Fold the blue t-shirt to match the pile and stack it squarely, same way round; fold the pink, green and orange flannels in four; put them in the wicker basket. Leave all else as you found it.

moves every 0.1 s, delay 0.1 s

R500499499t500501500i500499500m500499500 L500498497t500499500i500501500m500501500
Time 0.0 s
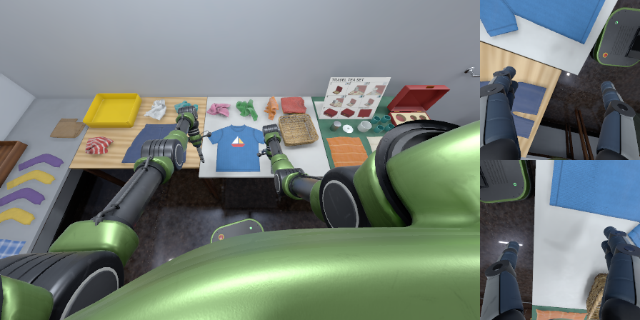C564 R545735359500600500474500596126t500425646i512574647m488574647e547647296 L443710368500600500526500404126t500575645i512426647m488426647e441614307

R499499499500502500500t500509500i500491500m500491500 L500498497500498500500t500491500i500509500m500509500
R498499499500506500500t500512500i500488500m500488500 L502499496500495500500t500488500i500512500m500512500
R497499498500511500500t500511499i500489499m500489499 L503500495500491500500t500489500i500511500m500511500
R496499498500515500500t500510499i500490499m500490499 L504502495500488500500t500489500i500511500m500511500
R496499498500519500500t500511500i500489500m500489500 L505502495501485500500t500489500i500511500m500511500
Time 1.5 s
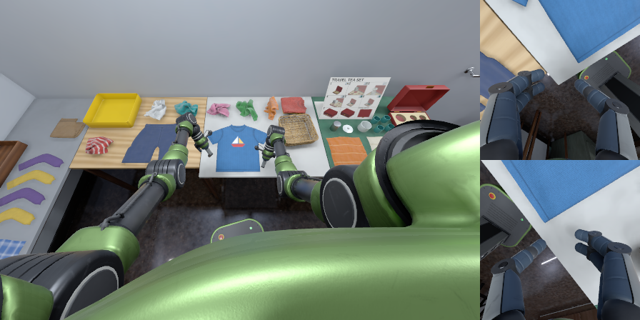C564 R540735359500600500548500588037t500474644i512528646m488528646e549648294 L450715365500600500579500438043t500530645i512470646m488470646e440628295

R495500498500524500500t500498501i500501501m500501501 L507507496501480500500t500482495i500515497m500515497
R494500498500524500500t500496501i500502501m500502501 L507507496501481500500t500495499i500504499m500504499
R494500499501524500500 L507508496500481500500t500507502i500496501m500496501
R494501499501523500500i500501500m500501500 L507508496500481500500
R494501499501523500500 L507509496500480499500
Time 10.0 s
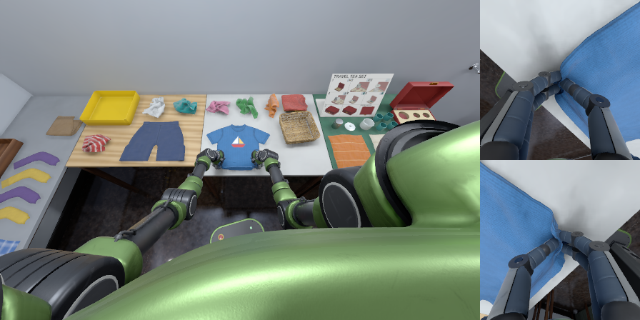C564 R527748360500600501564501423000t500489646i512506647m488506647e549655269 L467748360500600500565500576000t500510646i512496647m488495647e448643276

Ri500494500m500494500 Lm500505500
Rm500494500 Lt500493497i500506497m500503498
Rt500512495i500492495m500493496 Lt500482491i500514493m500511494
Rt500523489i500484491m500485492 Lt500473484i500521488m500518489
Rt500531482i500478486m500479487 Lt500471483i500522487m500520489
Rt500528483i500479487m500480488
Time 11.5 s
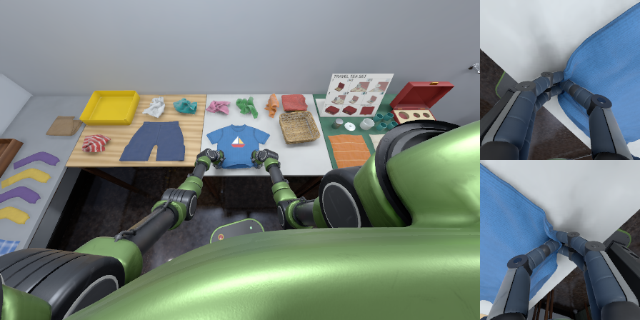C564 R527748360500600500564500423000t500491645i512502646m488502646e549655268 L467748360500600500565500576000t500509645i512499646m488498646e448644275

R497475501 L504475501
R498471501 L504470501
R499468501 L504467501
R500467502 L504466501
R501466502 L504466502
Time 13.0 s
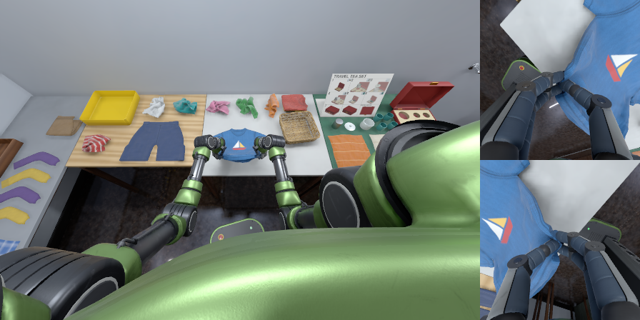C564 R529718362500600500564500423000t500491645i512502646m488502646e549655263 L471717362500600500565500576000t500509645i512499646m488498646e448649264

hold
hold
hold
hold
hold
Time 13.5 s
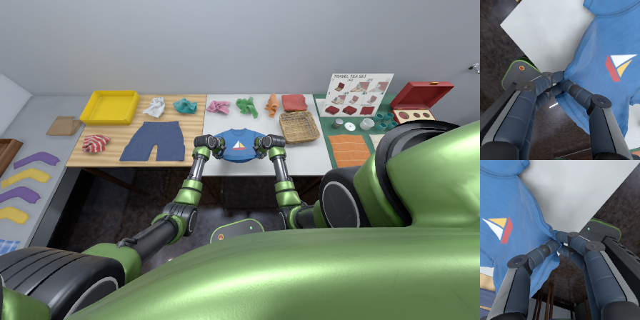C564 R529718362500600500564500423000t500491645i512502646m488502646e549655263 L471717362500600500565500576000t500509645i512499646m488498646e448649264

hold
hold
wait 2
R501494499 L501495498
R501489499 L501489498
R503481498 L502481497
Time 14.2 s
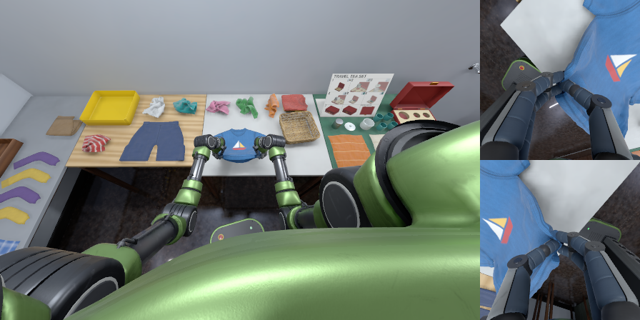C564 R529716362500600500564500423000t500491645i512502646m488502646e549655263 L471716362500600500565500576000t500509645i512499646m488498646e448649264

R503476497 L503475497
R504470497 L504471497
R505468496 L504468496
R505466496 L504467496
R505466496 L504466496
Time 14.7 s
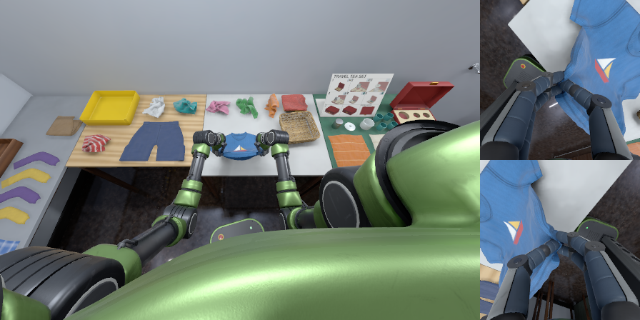C564 R531705361500600500564500423000t500491645i512502646m488502646e549655262 L473704361500600500565500576000t500509645i512499646m488498646e448649262

R505466496 L505466496
R505466496 L505466495
R504466496 L504466495
R504466495 L504466495
R505466495 L504466495
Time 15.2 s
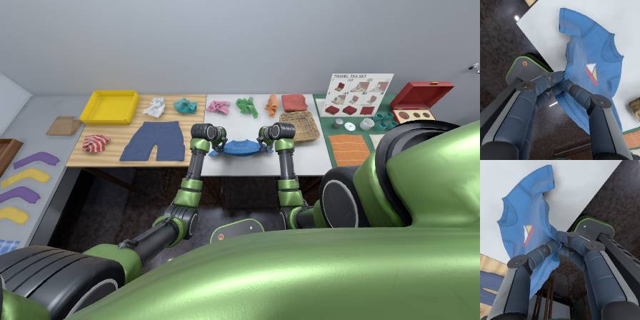C564 R533691360500600500564500423000t500491645i512502646m488502646e549655263 L475690360500600500565500576000t500509645i512499646m488498646e449649262

R505466495 L505466495
R505466495 L504466495
R505466495 L504466495
R505466494 L504466494
R504466494 L505466494
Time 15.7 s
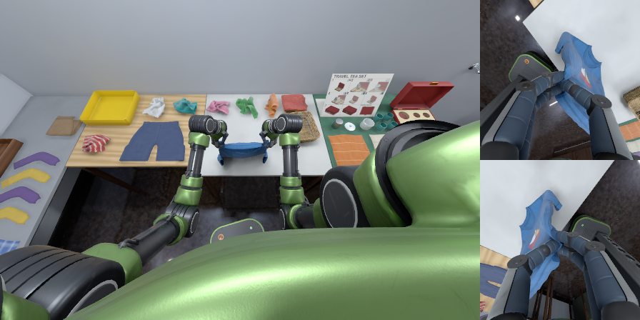C564 R535677358500600500564500423000t500491645i512502646m488502646e549655265 L477676358500600500565500576000t500509645i512499646m488498646e450648264

R504466493 L505466493
R504466494 L505467493
R505466494 L505467493
R505467493 L504466493
R505468493 L504467493
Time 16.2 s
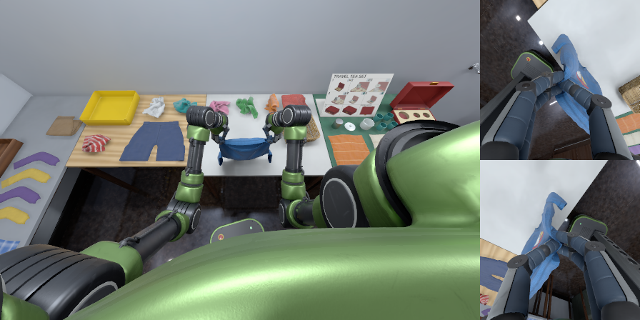C564 R537663356500600500564500423000t500491645i512502646m488502646e549654270 L479663356500600500565500576000t500509645i512499646m488498646e451647267

R504470493 L503470493500500500500
R503475494 L503475494
R502480495 L502481495
L501488496
hold
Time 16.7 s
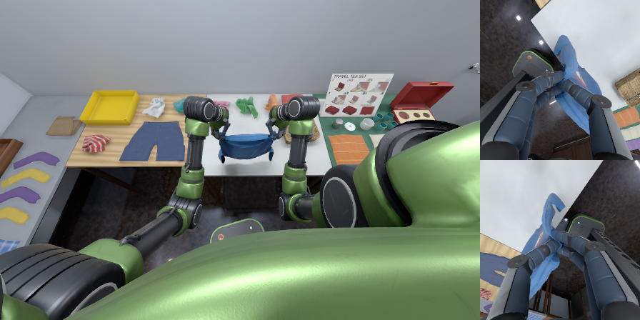C564 R539653354500600500564500423000t500491645i512502646m488502646e550654275 L480653354500600500565500576000t500509645i512499646m488498646e453645270

hold
R500498498
hold
hold
hold
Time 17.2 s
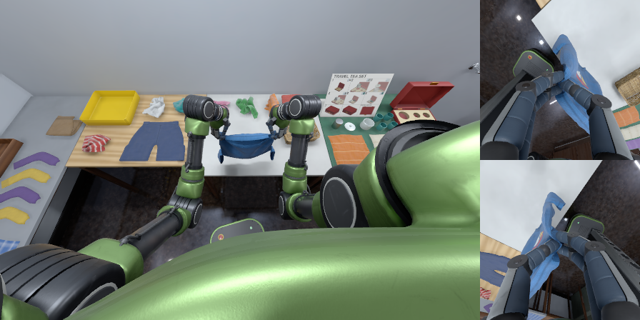C564 R539652354500600500564500423000t500491645i512502646m488502646e550654276 L480652354500600500565500576000t500509645i512499646m488498646e453645271

hold
hold
hold
hold
hold
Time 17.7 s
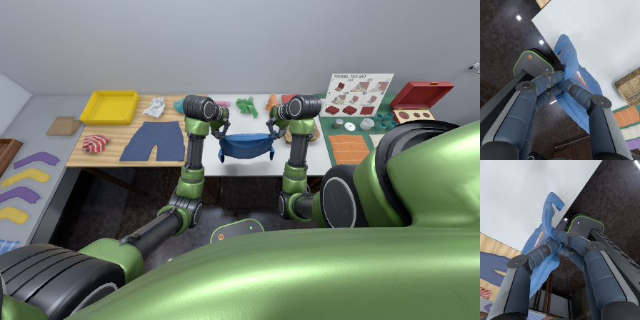C564 R539652354500600500564500423000t500491645i512502646m488502646e550654276 L480652354500600500565500576000t500509645i512499646m488498646e453645271

hold
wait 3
R499501497 L500501496
R499503494 L500503493
R499505490 L500505489
R500506486 L499507487
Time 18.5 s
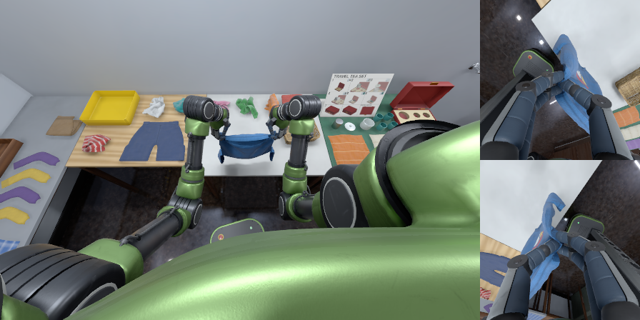C564 R539653353500600500564500423000t500491645i512502646m488502646e550654274 L480653353500600500565500576000t500509645i512499646m488498646e452646269

R500508483 L499508484
R500509483 L499509483
R499510482 L500510482
R499510482 L500510482
R499510482 L499510482
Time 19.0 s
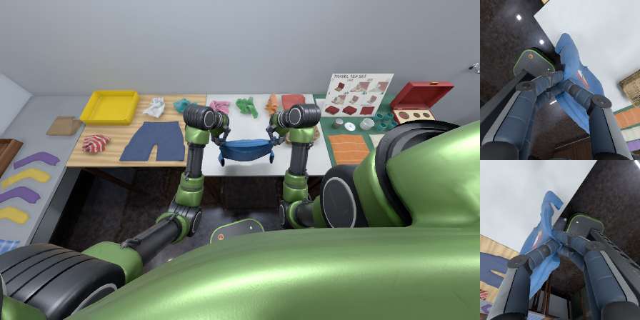C564 R539657347500600500564500423000t500491645i512502646m488502646e550655265 L480657347500600500565500576000t500509645i512499646m488498646e451649262

R500509482 L499510482
R500509483 L499509483
R500509484 L500509484
R499507486 L500507487
R499505489 L500506489
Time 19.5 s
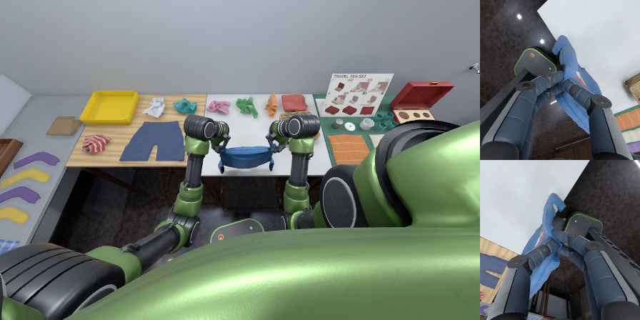C564 R539661341500600500564500423000t500491645i512502646m488502646e550655256 L480661340500600500565500576000t500509645i512499646m488498646e450651255

hold
hold
R500500498
hold
hold
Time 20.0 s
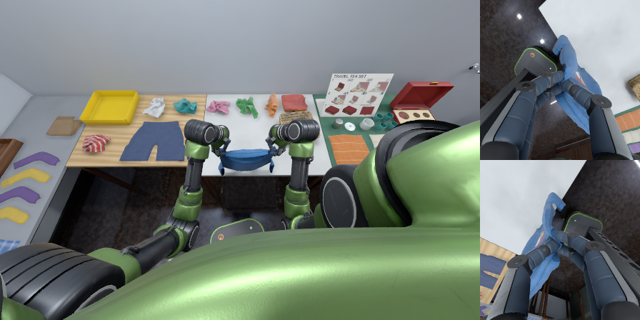C564 R539662339500600500564500423000t500491645i512502646m488502646e550655254 L480662338500600500565500576000t500509645i512499646m488498646e450652254

hold
hold
hold
hold
hold
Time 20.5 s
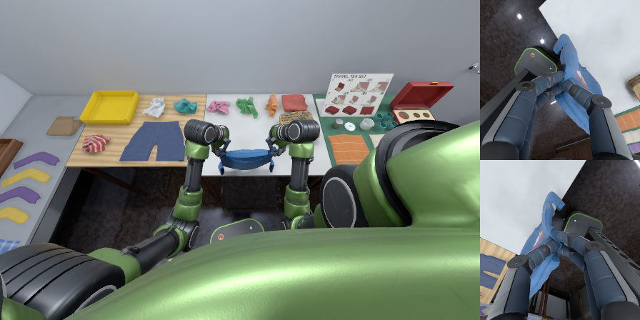C564 R539662339500600500564500423000t500491645i512502646m488502646e550655254 L480662338500600500565500576000t500509645i512499646m488498646e450652254

R499503500 L499503500
R499508501 L499508501
R499513504 L499513504
R500516507 L500516508
R500517513 L500517513
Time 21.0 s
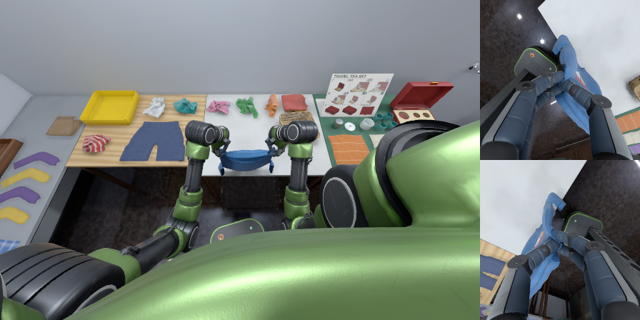C564 R538666340500600500564500423000t500491645i512502646m488502646e550655253 L480666340500600500565500576000t500509645i512499646m488498646e449652253

R500517517 L500517517
R500516521 L500516520
R500516521 L500515522
R500515522 L500515522
R500516521 L499516521
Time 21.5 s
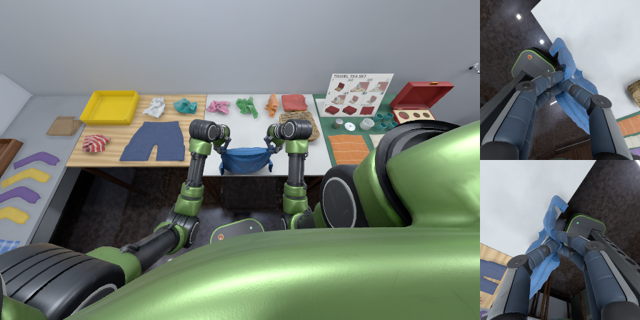C564 R539673348500600499564500423000t500491645i512502646m488502646e550655257 L481673348500600500565500576000t500509645i512499646m488498646e450651258

R500516520 L499516520
R499516520 L499516520
R499515520 L500516520
R499515520 L500515521
R500516521 L500516520
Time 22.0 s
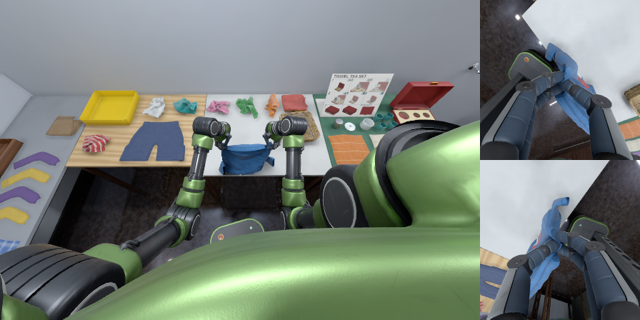C564 R539680358500600499564500423000t500491645i512502646m488502646e550655264 L481680358500600500565500576000t500509645i512499646m488498646e451649263

R500516520 L499515521
R500516521 L499516520
R500516520 L499515520
R500515520 L500516520
R499515520 L500516521
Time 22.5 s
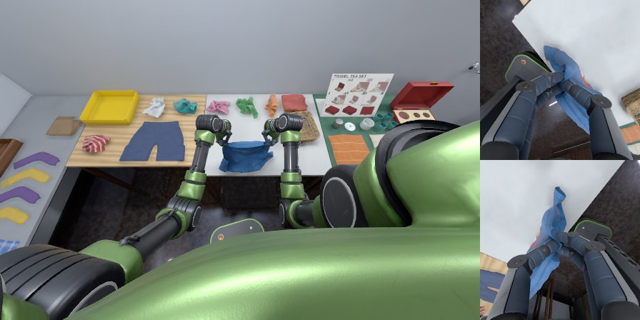C564 R539688367500600499564500423000t500491645i512502646m488502646e550655270 L481687367500600500565500576000t500509645i512499646m488498646e452646270

R499515521 L499515521
R499516521 L499515521
R500516521 L499515520
R500515520 L500515520
R500515520 L500516520
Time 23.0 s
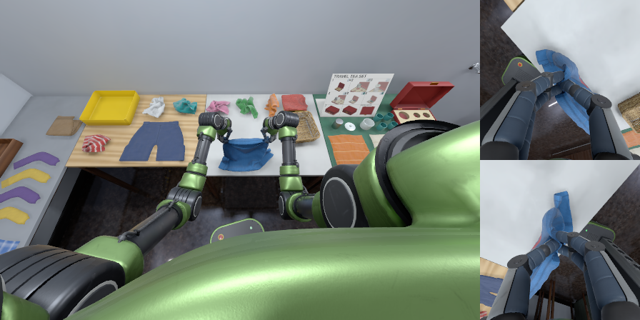C564 R539695376500600499564500423000t500491645i512502646m488502646e550653277 L481694376500600500565500576000t500509645i512499646m488498646e452642277

R499515520 L500515521
R499515521 L499515521
R499515520 L499515520
R500514520 L499514519
R500514518 L499513518
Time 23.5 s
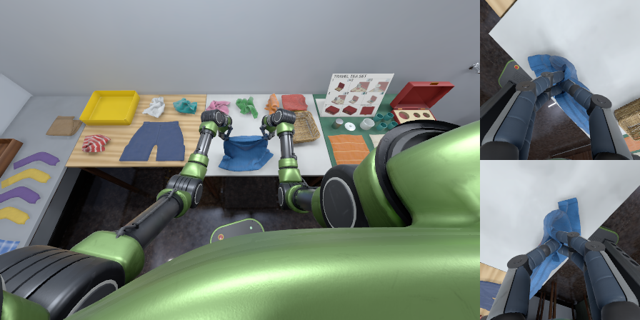C564 R539702385500600499564500423000t500491645i512502646m488502646e550651285 L481701385500600500565500576000t500509645i512499646m488498646e454635287

R500510515 L499510515
R499508511 L499508511
R499504506 L499504506
hold
hold
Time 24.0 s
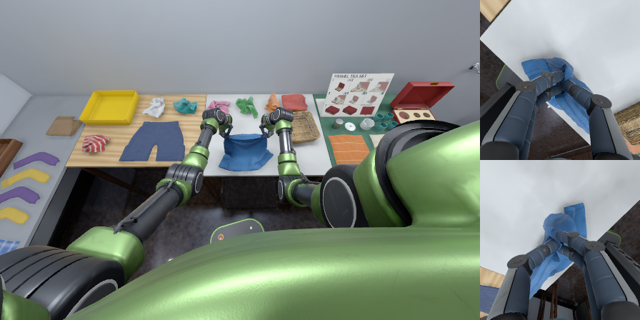C564 R539705390500600499564500423000t500491645i512502646m488502646e550650289 L481705390500600500565500576000t500509645i512499646m488498646e454630293

hold
hold
hold
hold
R500494496 L500494496
R500488493499500500500 L500489493
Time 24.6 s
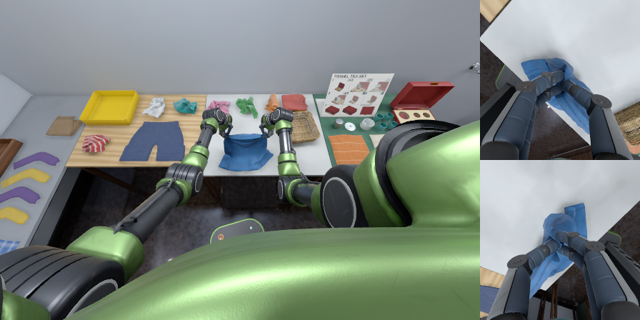C564 R539705390500600500564500423000t500491645i512502646m488502646e550650289 L481705390500600500565500576000t500509645i512499646m488498646e454630292

R500481488 L500481488499501500500
R499476485499499500500 L499476484
R499472481499498500500 L499472481498502500500
R499470480498498500500 L499471478498502500500
R500469478498498500500 L499470477498502500500
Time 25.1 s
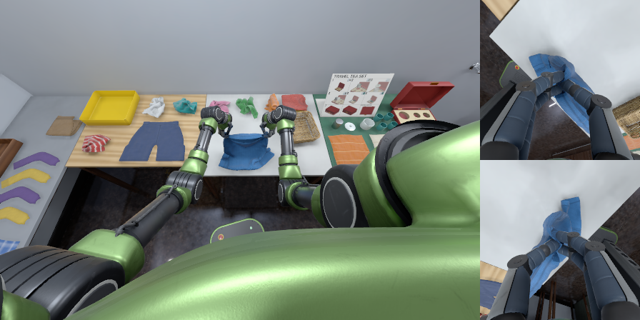C564 R539695384499600498565499424000t500491644i512502646m488502646e550651286 L481695384500600499566501575000t500509645i512499646m488498646e453636286

R500471477498498500500 L499471476498502500500
R500471476498498500500 L499471476498502500500
R499472476497498500500 L499472476498502500500
R499473475 L499473475498502500500
R499474475498498500500 L499474474498502499500
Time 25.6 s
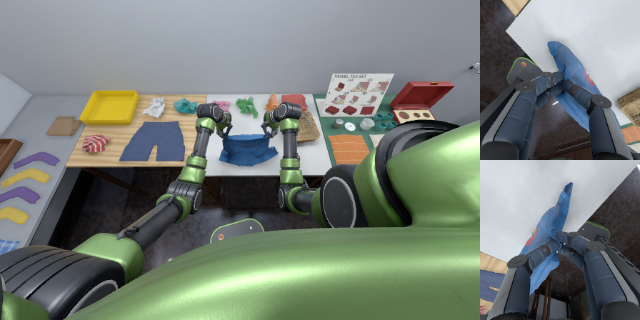C564 R539684374499600495567497426000t500491644i512502646m488502646e550652281 L481683375500600496568503573000t500508645i512499646m488498646e453640279

R499475474498498500500 L499476473497502500500
R500476473498498500500 L500477473
R500477472497498500500 L500477472497502500500
R500477472497498500500 L499477472
R500477471497498500500 L499477471497502499500
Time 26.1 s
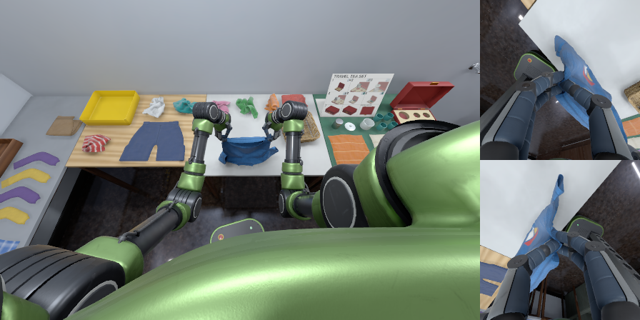C564 R539674364500600492569495428000t500491644i512502646m488502646e550653277 L480674364500600493570505571000t500508645i512499646m488498646e452644274

R500477470497498500500 L498477470497502500500
R500477469497498500500 L498478469496502500500
R501478468497498500500 L498479467497502500500
R501482467497498500500 L498482467497502500500
R501485467497498500500 L498485466497502500500
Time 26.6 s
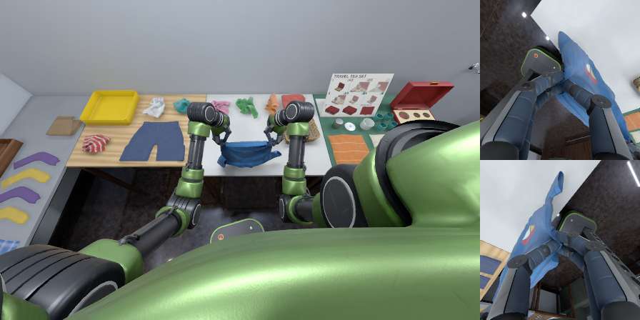C564 R539665351500599489571492430000t500491644i512502646m488502646e550654272 L480665351500599490572507569000t500508645i512499646m488498646e451646268

R500490466497498500500 L499490466497502500500
R500494465 L499495465
R499497465 L499498465498501500500
R499499464 L499500464
R499501465499500500500 L499501465
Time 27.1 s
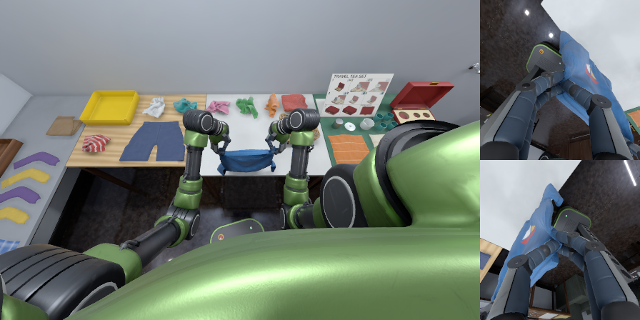C564 R539662337500599486573491432000t500491644i512502646m488502646e550655262 L480663337500599487573509567000t500508645i512499646m488498646e450650260

R500502467 L499502467
R500502472 L499502472
R500502478 L500502478
R500501486 L500502486
hold
